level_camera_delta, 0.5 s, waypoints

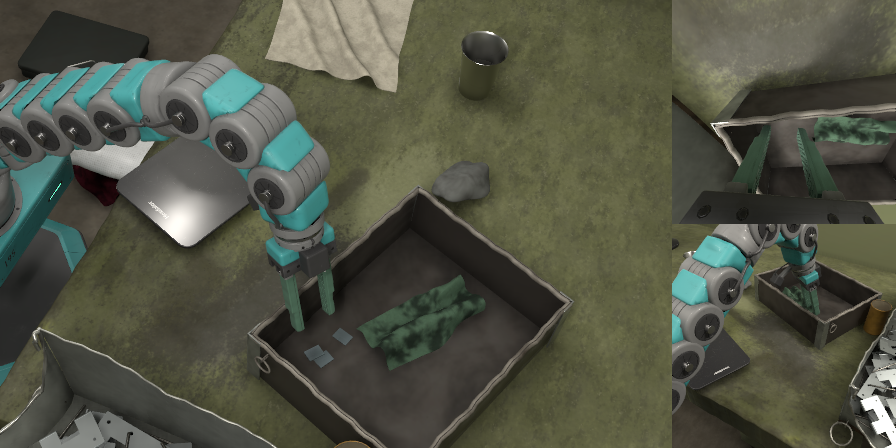R 62 1244 737, 18 95 -26, 83 0 56, 38. Camera 1341, 6 81 58, 100 -8 0

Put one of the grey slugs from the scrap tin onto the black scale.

R507581489512500508500
